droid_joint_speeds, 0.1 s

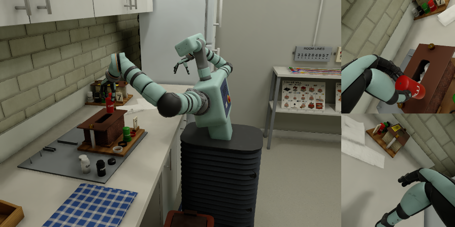R joints -30 83 88 133 137 -111 70, 326 -392 193, 0 0 -100, 100 0 0, 81, tips 13 -10 103, 18 89 104, 3 90 105. L joints 138 114 -92 109 136 -91 34, 460 383 248, 2 1 -100, -94 33 -1, 28, tips 13 -19 104, 20 -60 105, 5 -60 105. Torso joints 146. Base. Camera -150 1392 640, 28 -88 -38, -95 -30 -1

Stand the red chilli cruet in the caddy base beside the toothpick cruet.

[0.00, 0.00, 0.00, 0.00, 0.00, 0.00, 0.00, 0.00, 0.000, 0.000, 0.000, 0.000, 0.000, 0.000, 0.000, 0.000, 0.000, 0.00, 0.11, 0.17, 0.64, 0.17, 0.12, 0.14, 0.83, 0.000, 0.014, 0.000, 0.002, -0.009, -0.003, 0.000, -0.013, -0.003, 0.000, 0.000, 0.000, 0.00]
